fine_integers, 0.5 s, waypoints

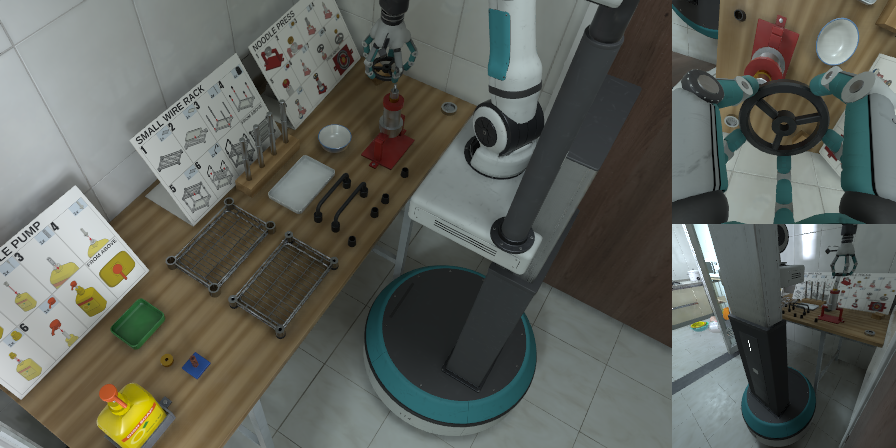R 460 -193 1062, 1 0 -100, 81 -59 1, 88, tips 0 -52 147, 50 -16 147, 31 43 146, -31 42 146, -49 -16 146. Base. Camera -117 936 2093, 32 -48 -82, -83 -56 1
45954,-19291,106179,27934,14284,112,8843,0,-5199,14659,4994,-1619,14657,3066,4278,14636,-3054,4212,14638,-4916,-1609,14639,0,0,0

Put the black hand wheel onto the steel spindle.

42289,-18427,106187,27923,14433,6,7386,0,-4486,14566,4004,-1311,14539,2465,3449,14470,-2514,3500,14490,-3887,-1310,14481,11,7,0
